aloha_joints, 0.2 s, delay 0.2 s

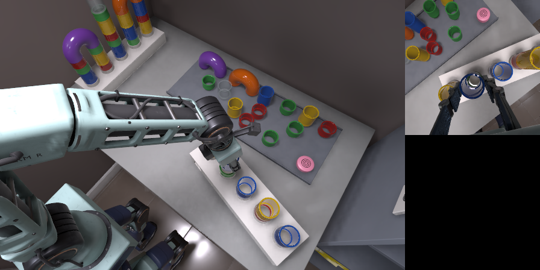R joints 16 12 -9 119 3 38 -2, 439 -184 174, 18 -9 -98, -41 -91 0, 54. Torso joints 390. Base. Camera 223 -290 827, 32 29 -90, 60 -80 -5
[0.279, 0.202, -0.154, 2.084, 0.044, 0.656, -0.032, 0.39, 0.390, 0.000, 0.000, 0.000]

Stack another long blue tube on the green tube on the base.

[0.286, 0.219, -0.155, 2.104, 0.048, 0.624, -0.043, 0.33, 0.390, 0.000, 0.000, 0.000]
